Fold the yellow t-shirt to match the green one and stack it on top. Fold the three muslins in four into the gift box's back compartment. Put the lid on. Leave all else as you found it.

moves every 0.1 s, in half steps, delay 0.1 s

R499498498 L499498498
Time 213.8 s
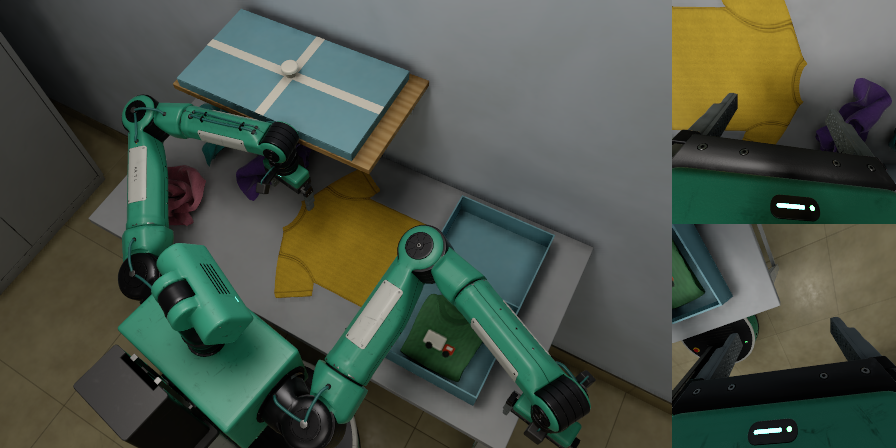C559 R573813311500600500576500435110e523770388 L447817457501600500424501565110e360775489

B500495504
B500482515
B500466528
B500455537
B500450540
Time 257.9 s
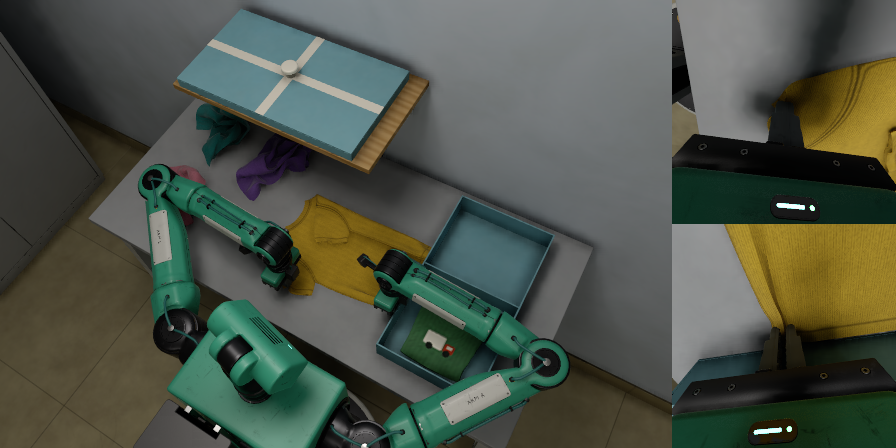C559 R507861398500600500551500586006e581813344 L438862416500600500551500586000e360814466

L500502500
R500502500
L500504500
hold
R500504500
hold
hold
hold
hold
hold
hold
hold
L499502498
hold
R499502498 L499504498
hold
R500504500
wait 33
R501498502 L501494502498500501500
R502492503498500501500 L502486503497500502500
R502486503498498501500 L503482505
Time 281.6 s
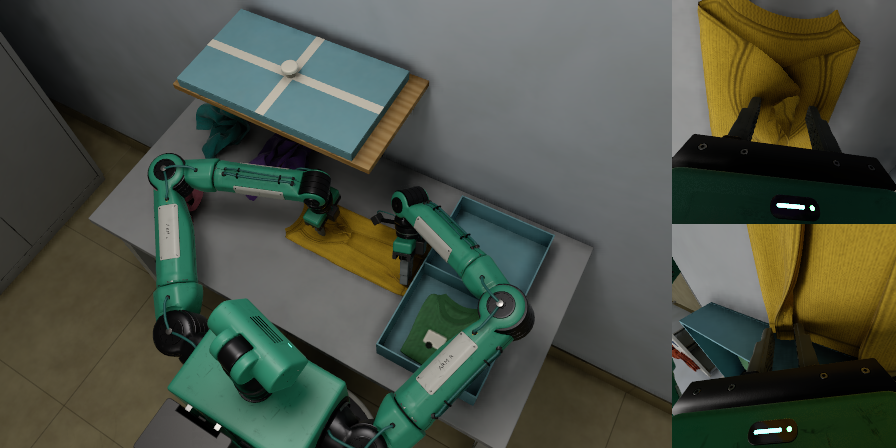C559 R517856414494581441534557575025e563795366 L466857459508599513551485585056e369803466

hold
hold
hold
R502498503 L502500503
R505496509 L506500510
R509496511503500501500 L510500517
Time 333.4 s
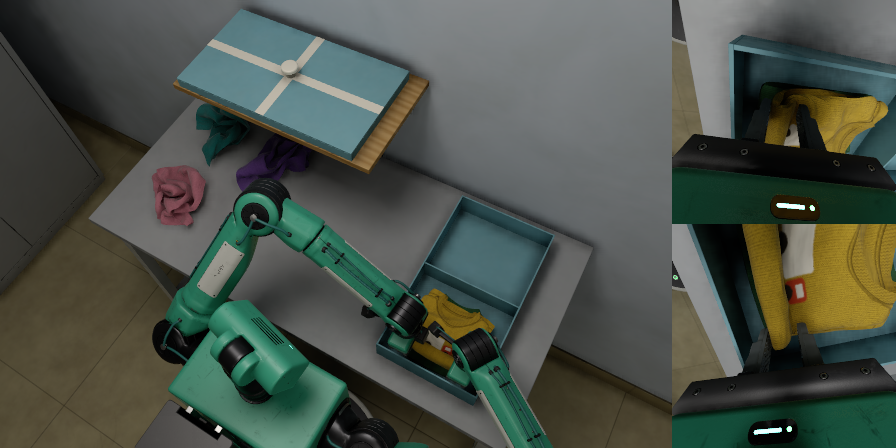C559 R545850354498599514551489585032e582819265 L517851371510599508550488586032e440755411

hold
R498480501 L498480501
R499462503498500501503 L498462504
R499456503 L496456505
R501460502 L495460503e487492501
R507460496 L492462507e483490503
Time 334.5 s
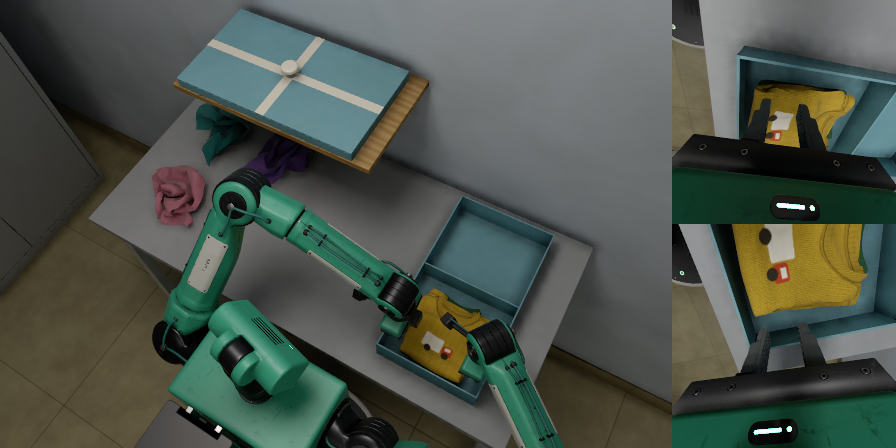C559 R551834352498599513551490585035e582816266 L513835375510599507550489586032e430750414

hold
hold
R496494500 L483492507500496500503
R493488504497500499500 L467486519498492501500
R491480508495500499500 L449480532497488502500e455490522
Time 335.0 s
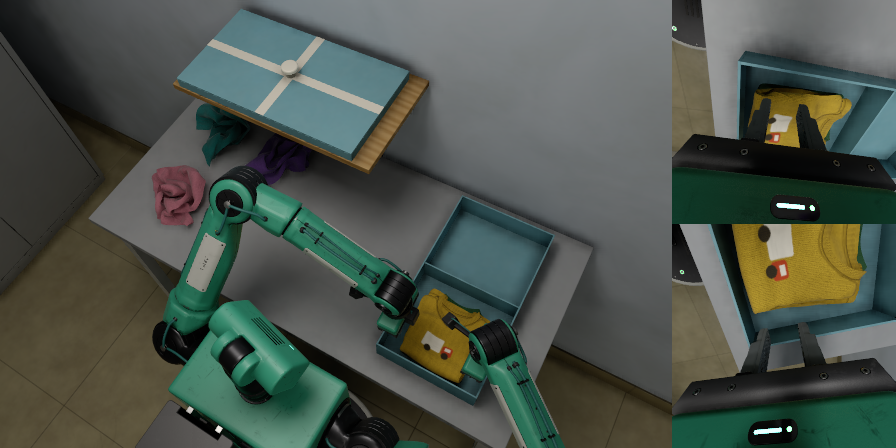C559 R551834353498599513551490585035e582816266 L510834377510599507548489587032e428750415

R487478510493502500503e505474525 L435478540496486505505e441486525
R486476508493502500500 L427474542496484505500e431488529
R487476510494502497500 L423474543496482505500e428492531
R487478510494502497500 L422476545496482505500e424494528
R487478510493502500500 L423478547496482505500e423496527
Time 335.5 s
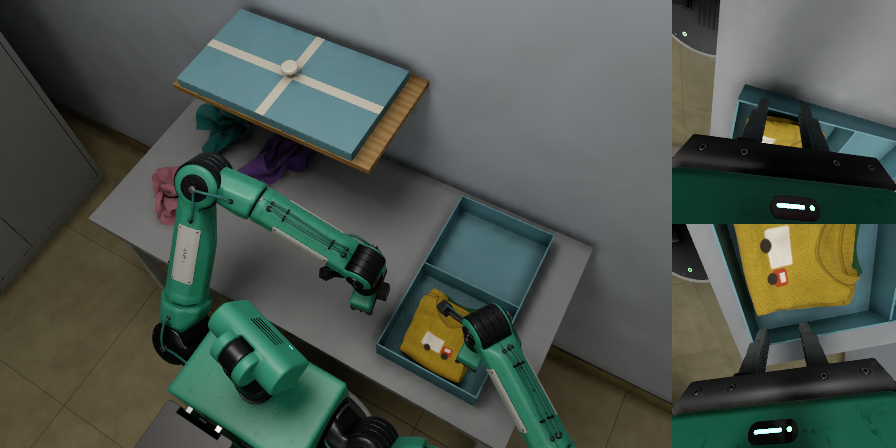C559 R548828355499600507552495585038e584810273 L493828388505600504535494593037e411746423

R487480510493502500500 L422480545496482505500e421500528
R486484513493502500500 L422482545496482505503e422504525
R486486513495504499503 L421484546496480505500e420506521
R485488514495504499504 L422488545498480504500e420508517
R485490514497504499500 L422490545499476503500e419514515
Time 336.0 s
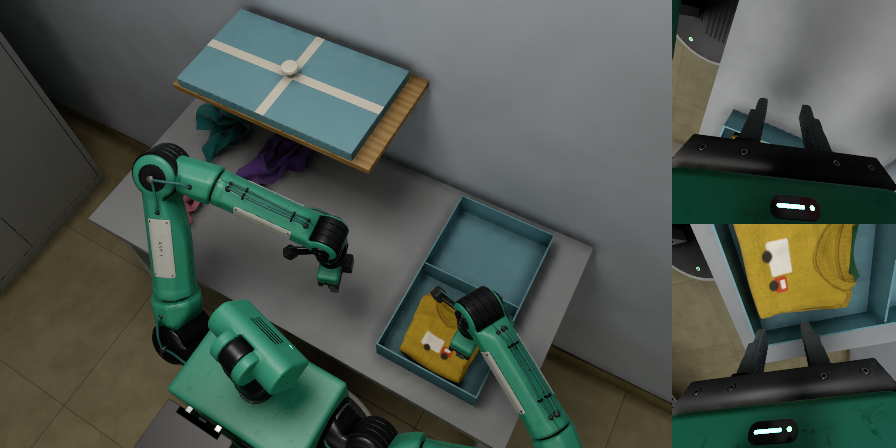C559 R545824359500600501554500584042e585803281 L472824401501600501518499598040e388746430

R485492514500504500500 L423492547499474503503e419532531
R485492514500504500500 L422492548501474502500e416536531
R484492516500504500500 L422494548500474500500e414530515
R483492515500504500503 L421492546500472500500e412530508
R483492515500506500504 L422492545501472502500e416548519
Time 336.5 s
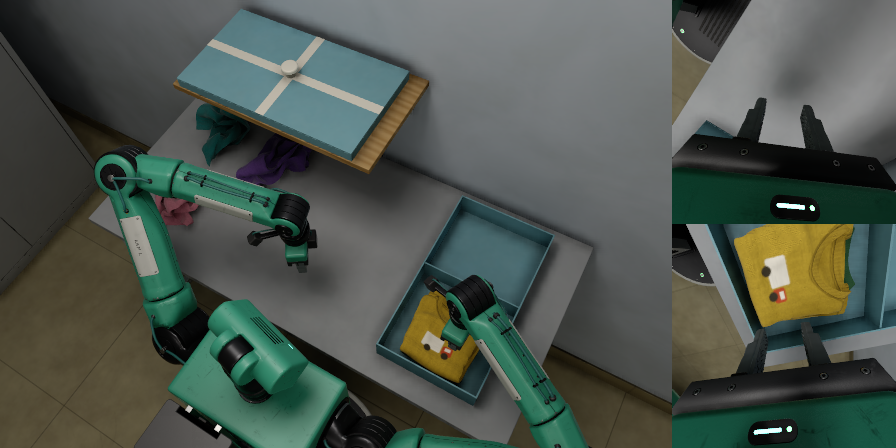C559 R542822363500600500557500582045e585799287 L452822414500600500494500600043e364753435

R482492517 L422494548501474502500
R483494519500504500500 L423496550500474500504
R482494517502504499500 L423494547500474500500e420554505
R483494515502506499500 L422494545501472502505e426564508
R484496516500506500500 L422496548501472502500e428564500
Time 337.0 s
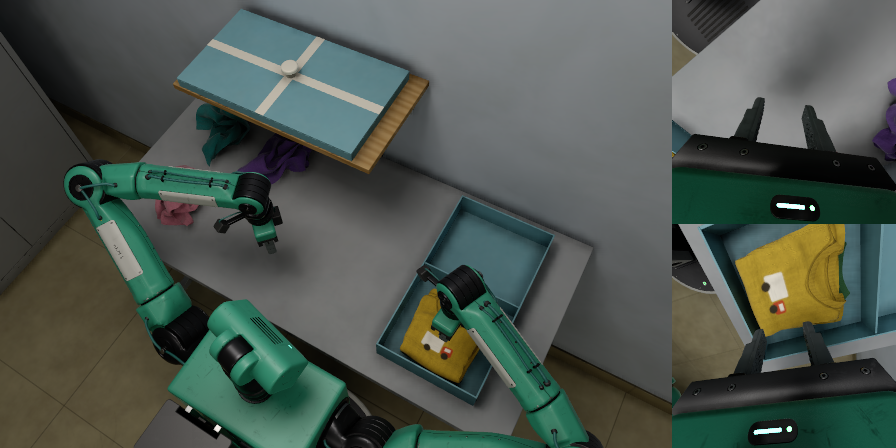C559 R537820368500600500561500579046e585795293 L431820427500600500469500595048e340767438

R484496516500504500504 L422498548501472502500e429558490
R484496516500504500500 L423496547500474500500e434554486
R484496516500506500500 L423496547500474500500
R485498518500508500500 L423500547501472502500
R485500518500508500504 L424500549501472502500
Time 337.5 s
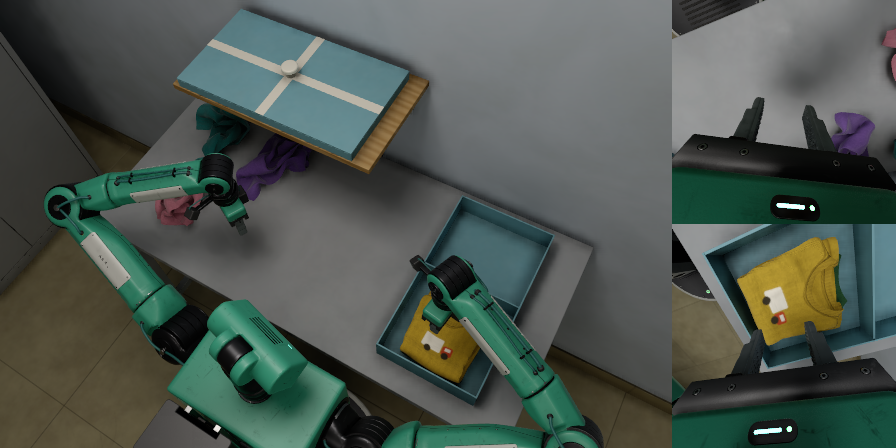C559 R533820373500600500565500576050e584792299 L410820441500600500446500584048e321784435

R485500518500510500500 L424502549501472502500
R486498520500510500503 L424504549501472502500
R486498520500510500500 L425506551501472502500
R486500520502512499500 L429508549501472502500
R488500516502512499500 L435508543501476502500
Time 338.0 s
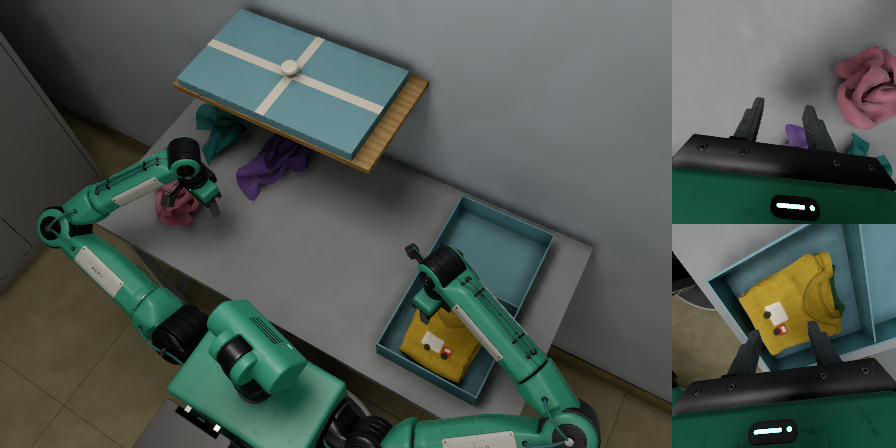C559 R530820378500600499572500569057e583788306 L389821455500600500425500566048e308802431

R489498513500508500503 L442506539500478500500e477532481
R491498512500506500500 L452504533500482500500e479510475
R493498511500506500500 L462504527503484501500e486502480
R496500505 L477502516503490501500e494500490
R498500501501502502500
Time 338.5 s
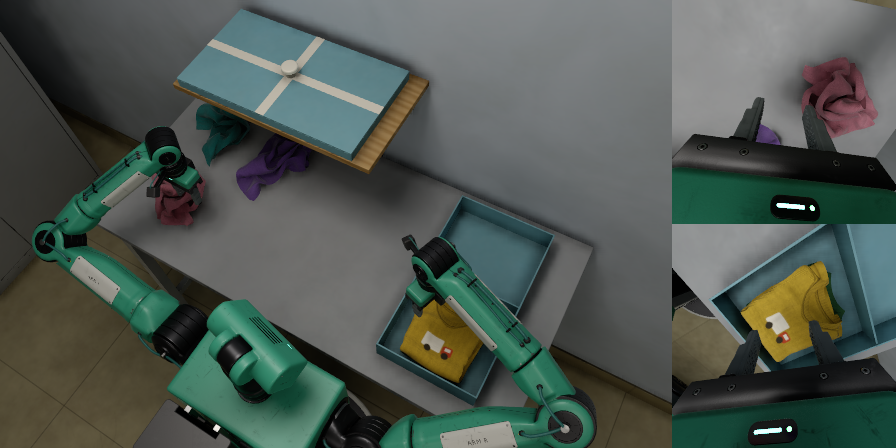C559 R527820383500600500577500564060e581786311 L376824464500600500414500552048e302810426

L500498500
hold
hold
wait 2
R501500495e498494497
hold
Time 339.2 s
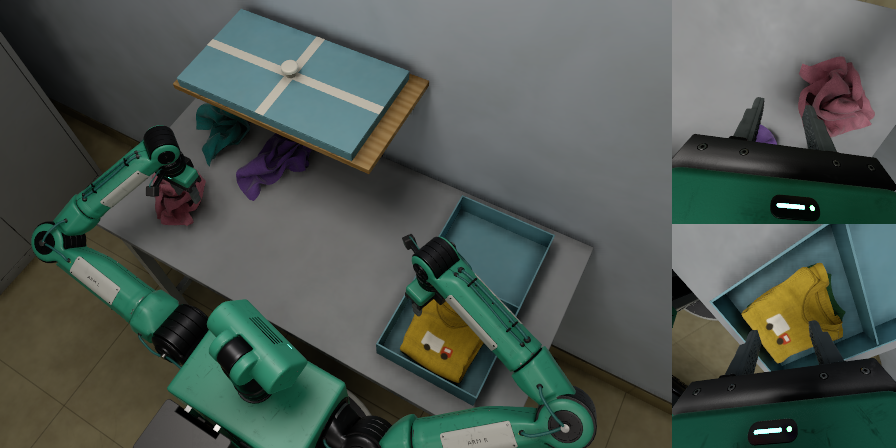C559 R527820383500600500577500563060e581786311 L375824465500600500414500551048e302810426

R502498496
hold
hold
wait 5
L501496495
hold
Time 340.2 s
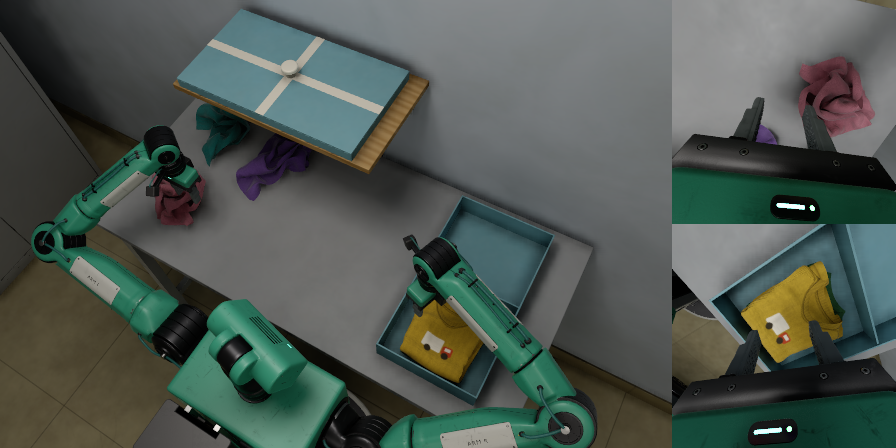C559 R527820382500600500577500563060e581785310 L376824465500600500414500551048e302810426

hold
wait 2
L502500499
L502502499500502500500
L502504499500504500500
L504508500499506498500
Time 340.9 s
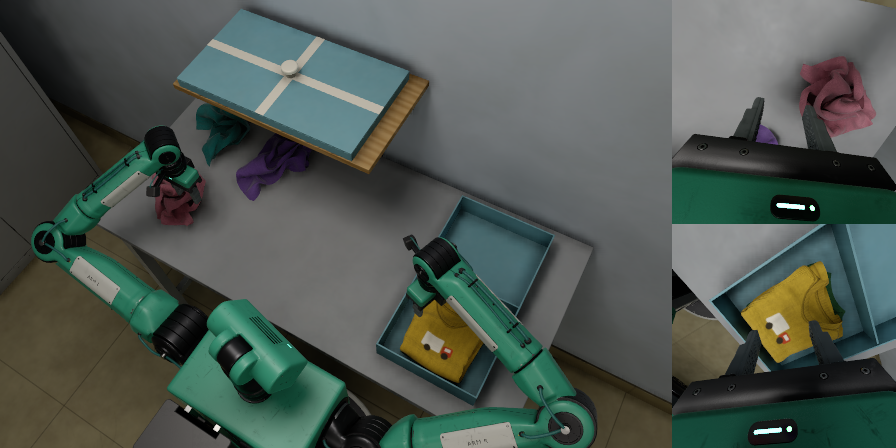C559 R527820382500600500577500563060e581785310 L376824465500600500415500552048e302810426

L504510500499508498500e504510507
L504512500499510498500e506516510
L505516501499510498500e505514509
L504516502499510498500e500514504
L503518501499512498500e500516504
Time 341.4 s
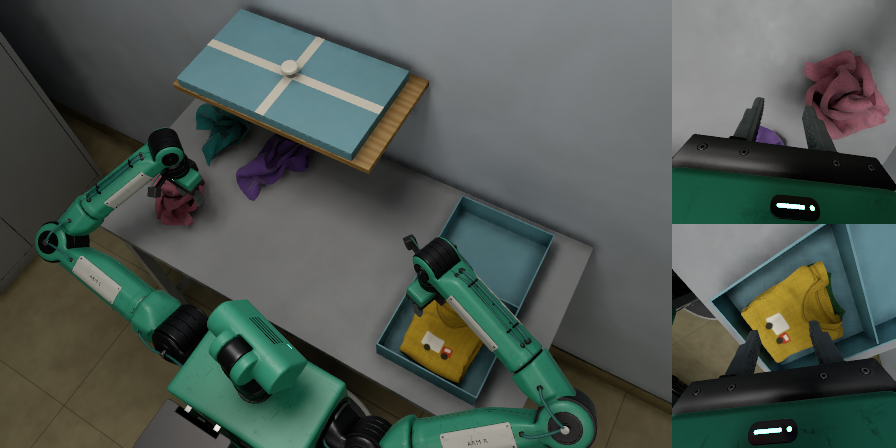C559 R527820382500600500577500563060e581786310 L377828465501600499419502559048e302813427

L502520499498514497500e499518503
L500522500498514497500e498520501
L498522501501514497500e497520499
L497522502501512497500e496518498
L496522500499512498500e494516497
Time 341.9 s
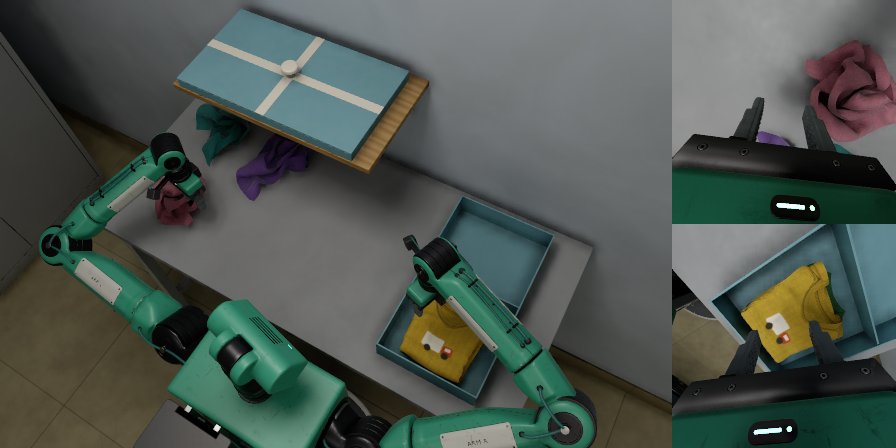C559 R527820382500600500577500563060e581786310 L377834466503600498428504569048e302819427

L493524500499514498500e493518495
L490522499501512497500
L487520498501512497500
L486520499502512499500
L484518500500510500500
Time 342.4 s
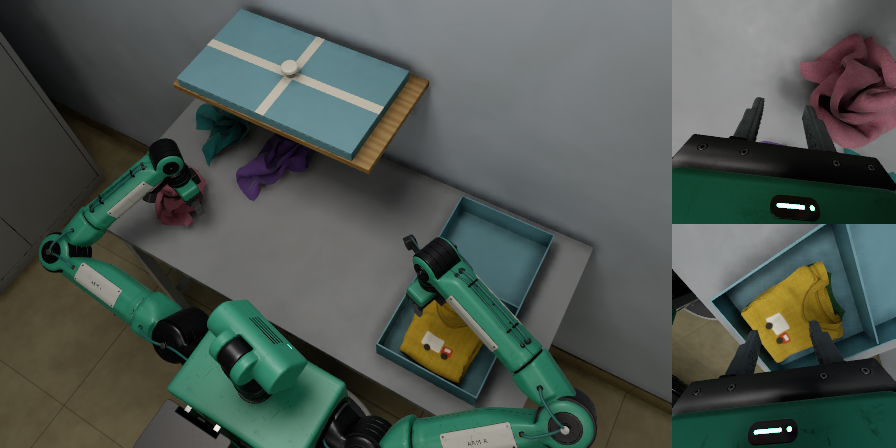C559 R527820382500600500577500563060e581786310 L375841467505600497437506577048e300824425

Re500500500 L483516498501510502500e491504484
L482514497503510501500e490502483
L479516496504512502500e489502481
Re500500500 L480514498502510503500e490498483
L483508498501508502500e493498488
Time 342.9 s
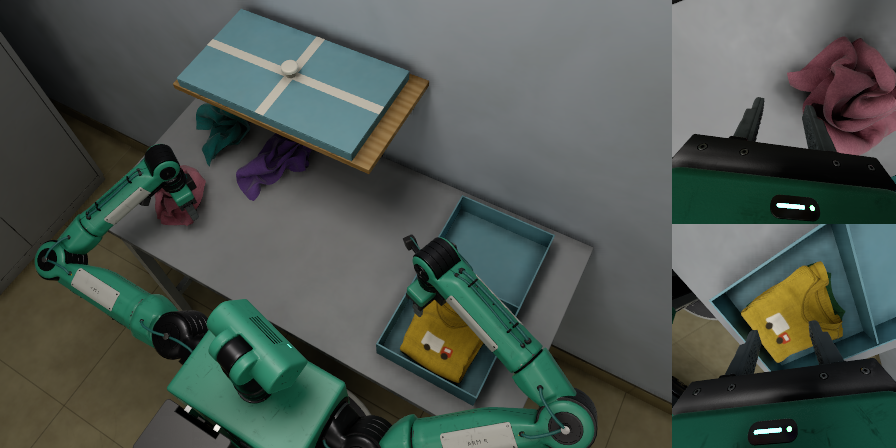C559 R527820382500600500577500563060e581785310 L370845467504600498444504583048e297826420

L485508497502508503500e493498488
Re500498500 L485504497504506502500e493494488
L486504496502506503500e494494490
L489502497e497496495
Re500498500 L492500498501504502500e497494495
